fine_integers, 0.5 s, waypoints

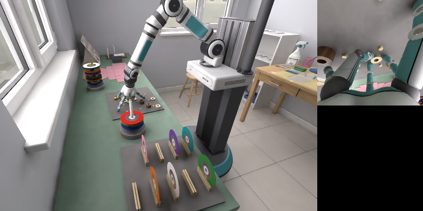R 597 -105 16, 13 -22 -97, 47 -85 26, 46, tips 0 3 140, 110 -36 130, 26 36 147, -26 36 147, -116 -38 126. Base. Camera 720 864 606, -29 -79 -54, -94 33 2
59723,-10508,1555,27962,7224,979,4556,0,277,14026,11022,-3572,13021,2648,3610,14745,-2645,3615,14746,-11569,-3771,12620,0,0,0

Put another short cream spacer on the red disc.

59735,-10514,1549,27962,7224,982,3639,0,263,14041,11123,-3596,12924,2320,3140,14737,-2304,3128,14733,-11545,-3779,12646,13,-20,1
